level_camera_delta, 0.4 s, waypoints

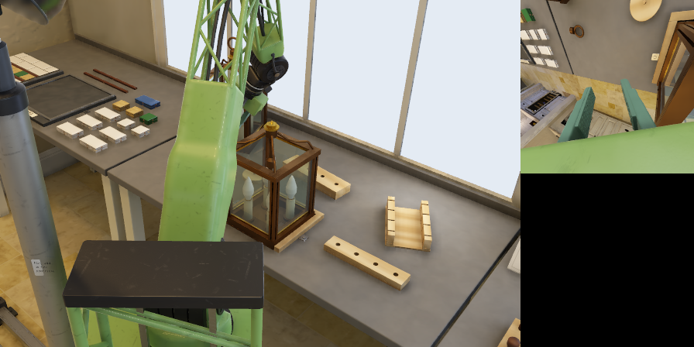R -77 778 1472, -45 88 19, 77 48 -43, 44. Base. Camera 1029, 1 54 84, 100 -2 0

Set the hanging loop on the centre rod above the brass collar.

R454551560480560529500 B500500500
